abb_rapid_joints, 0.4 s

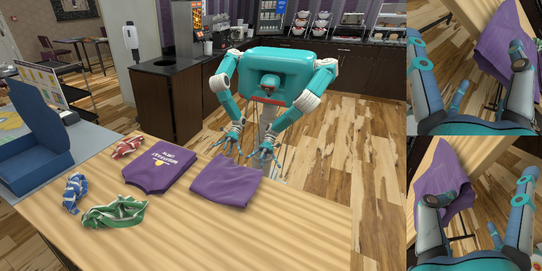R joints 87 8 -140 103 -164 81 161, 446 -118 802, 84 1 -54, -54 1 -84, 81, tips 0 -48 123, 93 0 112, 0 47 123, -92 0 112. L joints 83 9 -133 100 -164 82 153, 442 94 794, 83 1 -56, 56 1 83, 88, tips 0 79 120, 96 0 108, 0 -23 123, -89 0 115. Torso joints 500. Base. Camera 1387 291 1590, -72 -43 -55, -50 86 -2
T_ROB_R: MoveAbsJ [87.3,7.8,-140.5,103.2,-163.7,80.9,160.9], vmax, fine, tool0;
T_ROB_R: g_MoveTo 81.3;
T_ROB_R: Set_thumb [0.0,-47.7,123.0];
T_ROB_R: Set_index [92.7,0.0,111.6];
T_ROB_R: Set_middle [0.0,47.0,122.9];
T_ROB_R: Set_ring [-92.4,0.0,111.9];
T_ROB_L: MoveAbsJ [82.5,9.0,-133.4,99.9,-163.6,82.0,152.5], vmax, fine, tool0;
T_ROB_L: g_MoveTo 88.4;
T_ROB_L: Set_thumb [0.0,78.5,120.1];
T_ROB_L: Set_index [96.5,0.0,108.3];
T_ROB_L: Set_middle [0.0,-23.3,123.0];
T_ROB_L: Set_ring [-88.9,0.0,114.6];
Set_torso [500.0];
Set_base [0.0,0.0,0.0];

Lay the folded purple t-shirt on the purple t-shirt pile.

T_ROB_R: MoveAbsJ [87.9,8.8,-140.1,101.6,-163.4,77.1,159.7], vmax, fine, tool0;
T_ROB_R: g_MoveTo 81.7;
T_ROB_R: Set_thumb [0.0,-47.8,123.0];
T_ROB_R: Set_index [96.2,0.0,108.3];
T_ROB_R: Set_middle [0.0,47.3,122.9];
T_ROB_R: Set_ring [-96.7,0.0,107.8];
T_ROB_L: MoveAbsJ [80.7,7.9,-134.5,93.4,-163.6,77.1,151.5], vmax, fine, tool0;
T_ROB_L: g_MoveTo 96.0;
T_ROB_L: Set_thumb [0.0,86.5,115.9];
T_ROB_L: Set_index [96.7,0.0,108.2];
T_ROB_L: Set_middle [0.0,-22.9,122.9];
T_ROB_L: Set_ring [-92.7,0.0,111.1];
Set_base [0.1,0.0,0.0];
